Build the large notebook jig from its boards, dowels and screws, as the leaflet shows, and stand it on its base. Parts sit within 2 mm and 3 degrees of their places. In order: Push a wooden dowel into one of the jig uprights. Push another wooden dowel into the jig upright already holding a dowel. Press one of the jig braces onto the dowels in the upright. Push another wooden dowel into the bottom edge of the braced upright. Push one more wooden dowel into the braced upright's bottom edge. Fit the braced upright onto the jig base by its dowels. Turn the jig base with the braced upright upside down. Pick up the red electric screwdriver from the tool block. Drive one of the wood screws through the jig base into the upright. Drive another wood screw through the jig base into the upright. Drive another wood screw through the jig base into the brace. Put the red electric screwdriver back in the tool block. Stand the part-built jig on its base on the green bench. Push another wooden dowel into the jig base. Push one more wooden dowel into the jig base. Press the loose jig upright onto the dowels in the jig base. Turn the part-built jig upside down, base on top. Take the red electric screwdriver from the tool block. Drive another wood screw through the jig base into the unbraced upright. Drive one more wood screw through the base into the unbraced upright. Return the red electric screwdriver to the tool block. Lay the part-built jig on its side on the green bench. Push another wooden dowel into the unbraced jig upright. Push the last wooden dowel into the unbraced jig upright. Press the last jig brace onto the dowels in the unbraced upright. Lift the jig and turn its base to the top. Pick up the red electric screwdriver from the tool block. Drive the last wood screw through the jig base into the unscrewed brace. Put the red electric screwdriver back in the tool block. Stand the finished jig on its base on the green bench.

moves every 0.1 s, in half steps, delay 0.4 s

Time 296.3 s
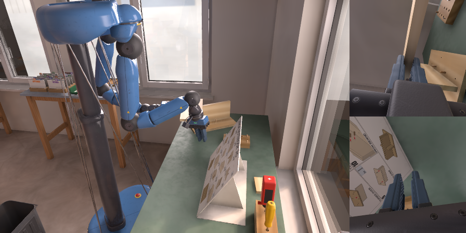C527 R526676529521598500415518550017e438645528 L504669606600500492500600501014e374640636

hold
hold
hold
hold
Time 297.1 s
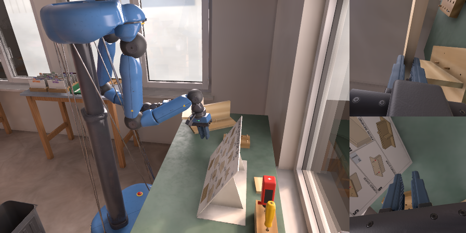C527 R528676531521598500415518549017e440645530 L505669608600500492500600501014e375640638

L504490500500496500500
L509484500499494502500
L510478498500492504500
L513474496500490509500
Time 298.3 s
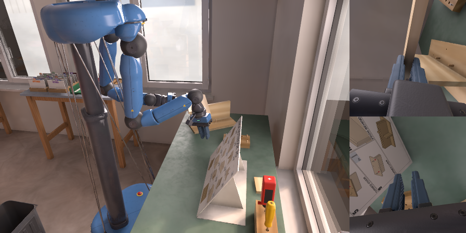C527 R528676531521598500415518549017e440645530 L512659607598520502480598500014e381642638

L527486482505526525500
L530490481507532526500
L531492482510540530500
L532496485513546531500
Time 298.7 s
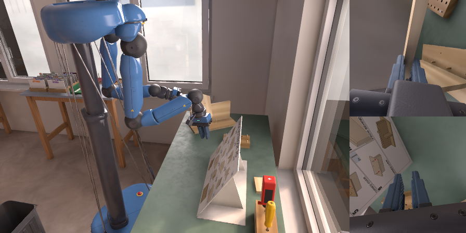C527 R528676531521598500415518549017e440645530 L518656604592538491462593505014e388644633

L530500490514552530500
L527504500516554526500
L523508512520554522500
L522516527524556519500
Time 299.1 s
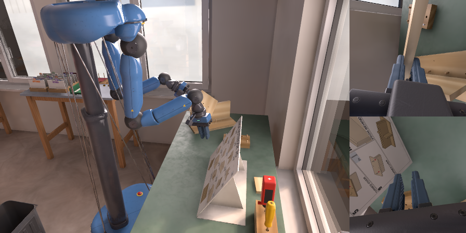C527 R528676531521598500415518549017e440645530 L525655600574560469446580526014e406645627

R499500502500500500483 L526520542524554519500
R501500512503496499500 L534522556530546520500
R507502526505492498500 L542522564539540520500
R514508552511486497500 L551518562546532519500
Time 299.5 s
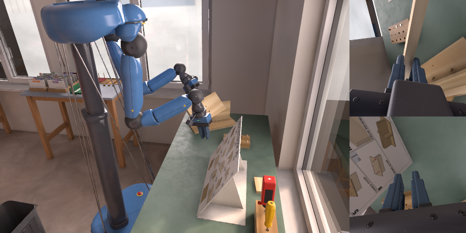C527 R528676531521598500415518549017e440645530 L530657603542578454450563560014e431641628

R519512577517478493500 L559510555551522519500
R522514597521472490500 L553508545548514516500
R525514609523470489500 L541512534539510511500
R525512614525468490500 L524520523526506506500
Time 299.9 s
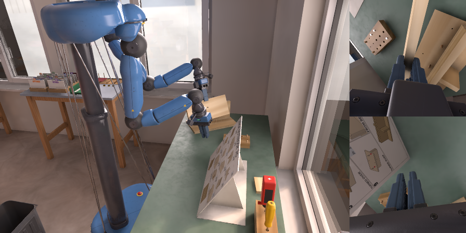C527 R530677538522597506412517544000e441645530 L539662616514594469466534588014e455630630

R524512616525466490500 L511526517513502502500
R523514617525466490500 L503524511505500498500
R523512617525466490500 L499514506
R524512616526468489500 L499506502
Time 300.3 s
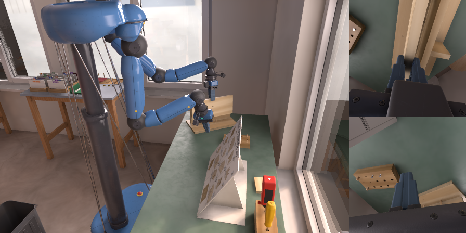C527 R535680561525593527405517527000e445645529 L549666624502600498472503596014e468619627

R525512614526468489500 L500500500499500502500
R523510604523470489500 L498498499
R520508593521472490500
R513506572516478495500 L500498500502500501500
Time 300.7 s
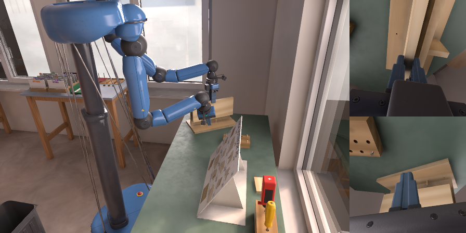C527 R540684587521584549402521506000e453645531 L549670626502600500472501596014e468619627

R508504547511486497500 L500496500
R504500522506494496500 L498496499500500500500
hold
L498496499
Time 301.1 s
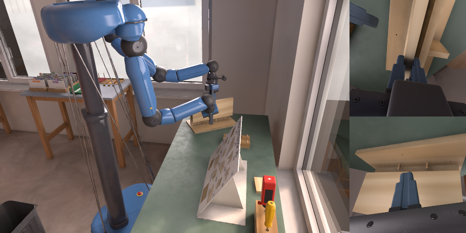C527 R544686607514575565404527489000e463644536 L549670626501600500472500596014e469619627

hold
R500500500
L499500502
L496502503
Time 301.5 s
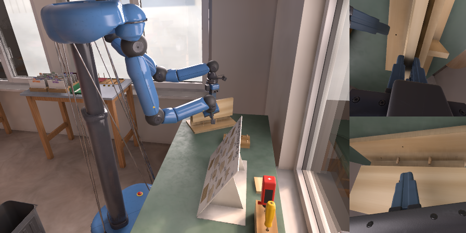C527 R545686610513573567405529487000e465644537 L549670626501600500472500596014e469619627

L495504502
L495504502
L495504504
L496506503
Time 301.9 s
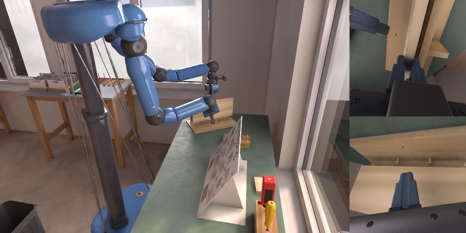C527 R545687610513573567405529488000e465644537 L549671626501600500472500596014e469619627

L497506501
L497508501
L499508502
L497508501
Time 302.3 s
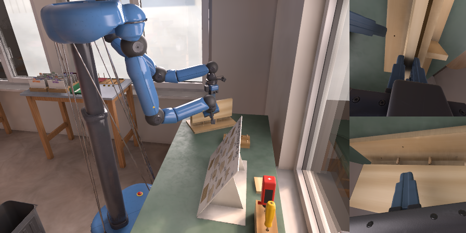C527 R545686610513573567405529488000e465644537 L548672627501600500472500596014e468620627

L498506499
L498506499
L500506500
hold
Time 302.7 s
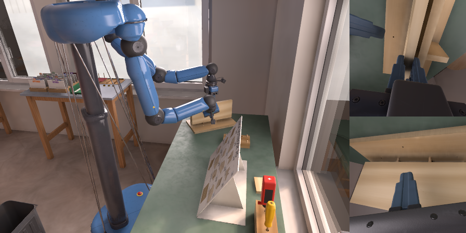C527 R545686610513573567405529488000e465644537 L548675627501600500472500596014e467620627

L500498500
hold
hold
hold
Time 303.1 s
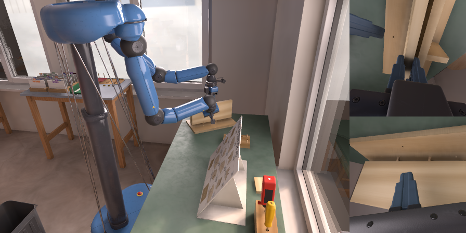C527 R545686610513573567405529488000e465644537 L548675627501600500472500596014e468620627

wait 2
L498504499
L498510499
L498512499
L500514500
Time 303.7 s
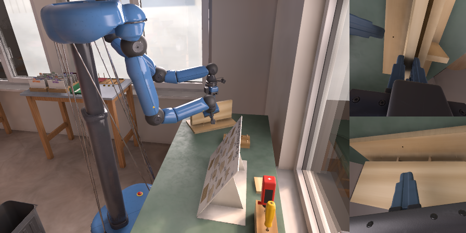C527 R545686610513573567405529488000e465644537 L548675627501600500472500596014e468620627

hold
hold
L498508499
L498504499
L498500499
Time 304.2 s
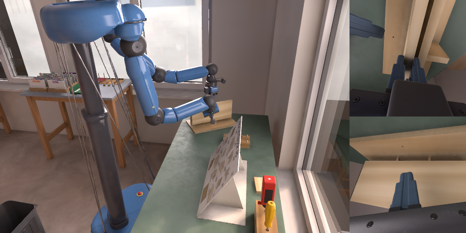C527 R545686610513573567405529488000e465644537 L548675627501600500472500596014e468620627

L498500499500500500513
hold
hold
hold
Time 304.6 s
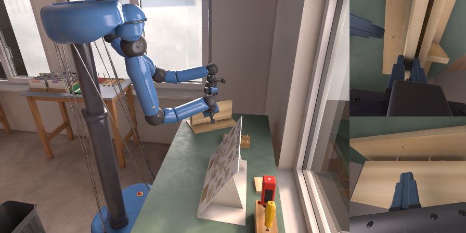C527 R545687610513573567405529488000e465644537 L548675627501600500472500596014e467620627

hold
hold
hold
hold
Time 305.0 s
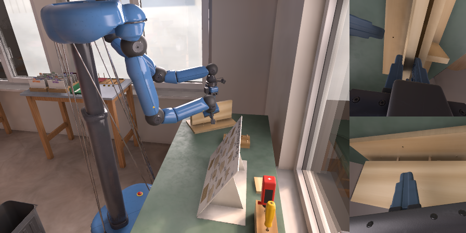C527 R545686610513573567405529488000e465644537 L548675627501600500472500596027e467620627

L500492500
L500482500
L500470500500496500500
L500464500497492501472
L506466501495482502500
R500498500 L511472501491468504500
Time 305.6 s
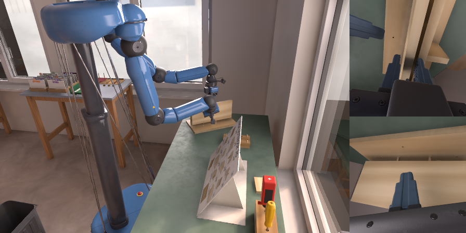C527 R545686610513573567405529488000e465644537 L548674627501600500472500596027e467620627

R496488503499500502500 L515482501487454507500
R493472505496500503500 L517494502485444508500
R486450511493502505500 L519498503483440507500
R478432516491502509500 L520498501483438507500
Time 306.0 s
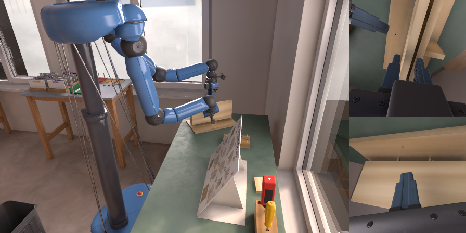C527 R545686610513573567405529488000e465644537 L549667627500600497462503592022e470618628

R469426522487502512500 L521496502483438507500
R460428529484504514500 L521496502485438508500
R451448535477506519500 L521498502485438508500
R444472539475506523500 L523498503484438505500
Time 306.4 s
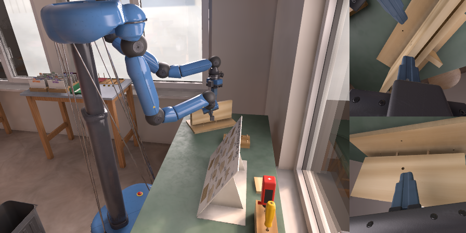C527 R543678612512576564404525487000e466644538 L553666628498599485427509567000e475612632

R451496538478504520500 L523498503483438507500
R464512531483502516500 L523498503483440507500
R484518519490502511500 L522496505486440506500
R501518507 L519500503486444506500
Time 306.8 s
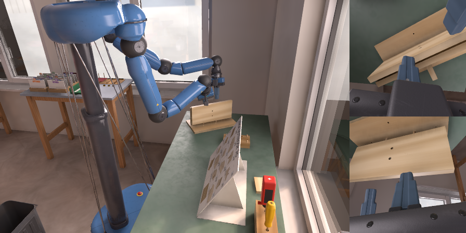C527 R533665618504585552401511488000e471642545 L558665628503596473403510524000e477609636

R504512502 L513506500488454505500
R504508500500500500500 L507510499491468504500
L498514499495482502500
L492516498497492501500
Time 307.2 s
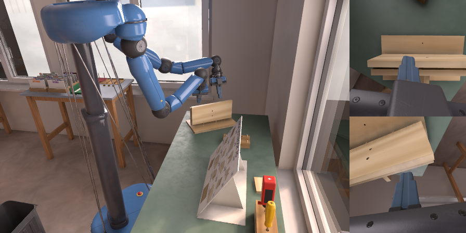C527 R527668624496591542400500490000e473641549 L563665629513593465403505477000e476610638

L492514498
L496508498
hold
L498500499
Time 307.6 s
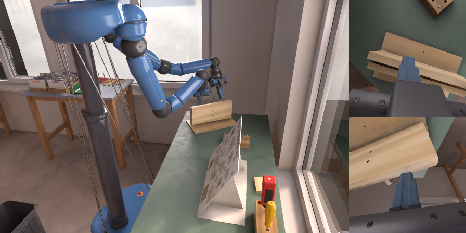C527 R528669624496591542400500490000e473641549 L564667629518591462410500457000e474612638

hold
hold
R498502499 L500502500
R498506499 L500506500
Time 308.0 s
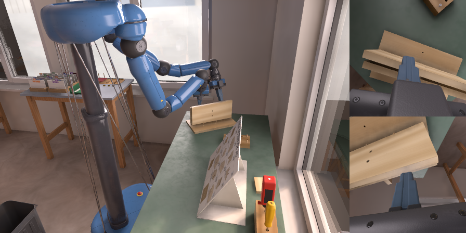C527 R528669624496591542400500490000e473641549 L563669629518591462410500456000e473613638

R500512500 L500510500
R500514500 L500514500
R500512500 L501512498
R500510500 L498510499
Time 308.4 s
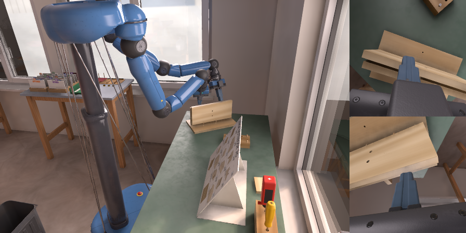C527 R528670624496591542400500490000e473641549 L563670629518591462410500457000e473613638

R500510500
L500510500
hold
hold
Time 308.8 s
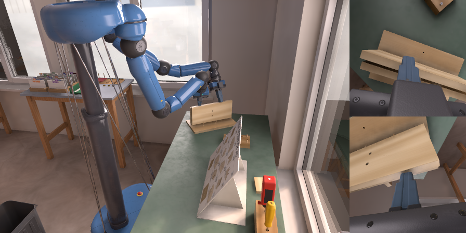C527 R528671624496590542400500490000e473641549 L563671628518591462410500457000e474613638

R500510500 L500510500500500500500
R500514500 L500514500
R500520500 L500520500
R500524500 L500524500
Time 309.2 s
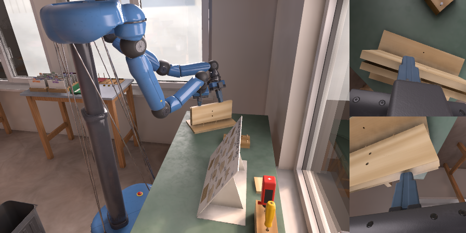C527 R528671624496590543400500490000e472641549 L563671629519591462410500457000e474613638

R500528500 L500528500
R500532500 L500532500
R500534500 L500534500
R500536500 L500538500
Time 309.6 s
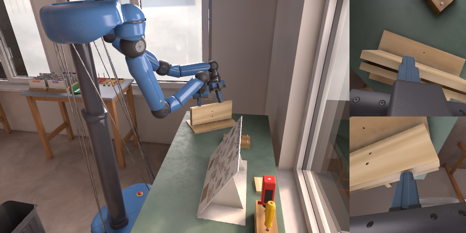C527 R528672624497590543400501490000e472641549 L563672629519591462410501457000e474613638

R500538500 L500542500
R500540500 L500544500
R500540500 L500546500
R500542500 L500548500
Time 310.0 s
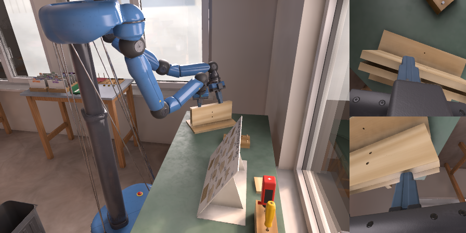C527 R528674624498590544401502490000e472641548 L563674629520590462410502457000e474612639

R500544500 L500548500
hold
hold
R500544500 L500548500
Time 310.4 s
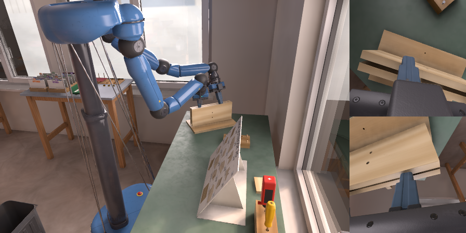C527 R528674624498590544401503490000e472641548 L563674629520590462410502457000e475611639

R500546500 L500550500
R500546500 L500552500
R500548500
R500548500 L500552500
R500550500
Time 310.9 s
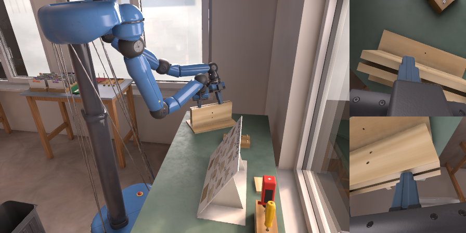C527 R528675624498590544401503490000e472641548 L563675629520590462410502457000e475611639

L500552500
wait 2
R500526500 L498530499
R501504498 L497508501
R498488499495500506500 L501492503
R496472498496504503540 L501478507501498503540
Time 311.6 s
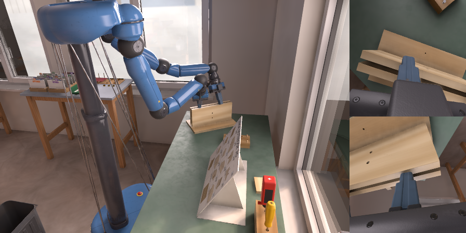C527 R528675624499590544401503490000e472641548 L563675629521590462410502457000e475611639

R498464499495516504540 L489466521503494499500
R504470502492530507540 L474466538506488501500
R517486506487544509540 L457478559510482503500
R530498511483554511540 L444490575512480504500
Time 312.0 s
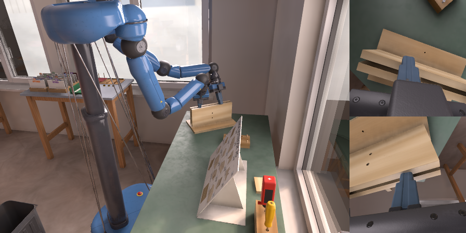C527 R528673624496591542400499491000e472641549 L564674629518591462410500456000e474613639

R538506513482560513540 L436500586512476506500
R538506513484562514530 L432500589513474505500
R535504511484564514500 L427498586515474505500
R533504510482562513500 L425496585515474505500
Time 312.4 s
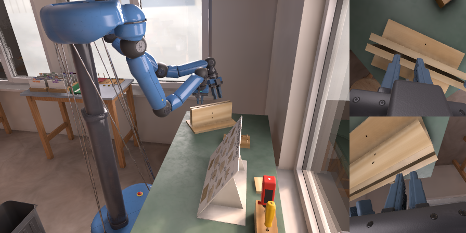C527 R530668625501594535402494518026e476639554 L556667639521593470415502447040e465621641

R533504510482562513500 L427496586515474505500
R533502510482562513500 L426498588515474505500
R531502509484556514500 L428500589514476507500
R527504509486550511500 L429498587512476506500
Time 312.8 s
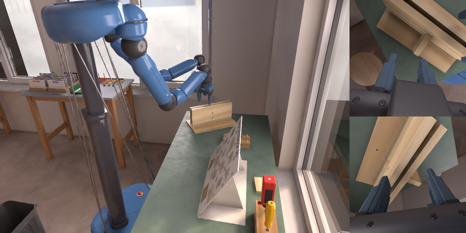C527 R539669628503598521422490562064e483633562 L541667659522596484427505432040e453630644

R519502507489538508500 L434496581513476505500
R510500503493522505500 L440498568513478505500
R504500500497510501500 L456498547509486505500
L474498529505492503500
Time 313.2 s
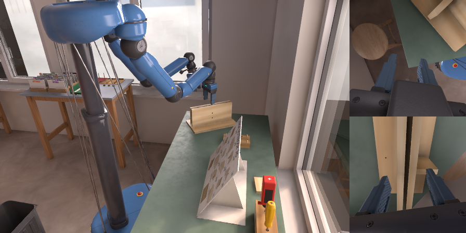C527 R546670630499600506458494591064e492625571 L525666678520598498441511420040e444634647

L488500514
L495500504502498501500
L500500500
hold
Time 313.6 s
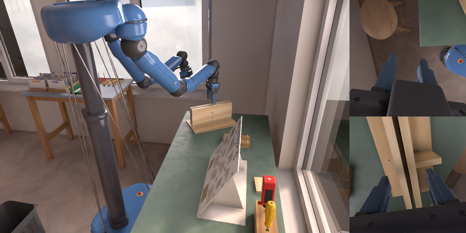C527 R548670631497600502473497596064e494622573 L513665691517598508452515414040e439636648

hold
hold
R498506499
R496514498497500496500
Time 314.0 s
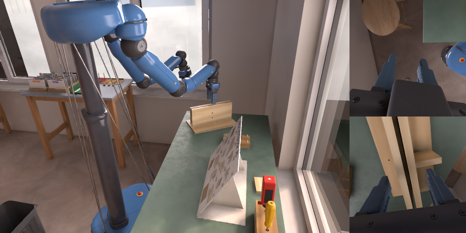C527 R548670631497600502473497596064e494622573 L512665692516598510453516413040e439636648

R496522498
R496526498497498496500
R499528497
R499528497
R500526500
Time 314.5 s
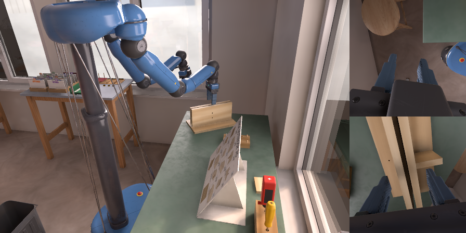C527 R547672631498600501473498596064e493623573 L512665692516598510453516413040e439636648

R500524500
R500518500
R500514500
R500506500
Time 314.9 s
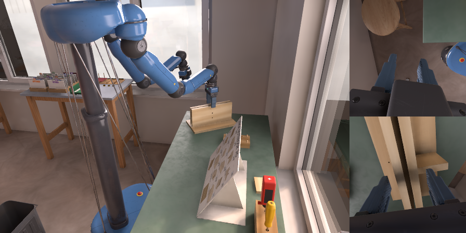C527 R547679630500600500472500596064e492624573 L512665692516598510453516413040e439636648

hold
R498500499500500500460
R498500499500500500460
R500500500500500500460
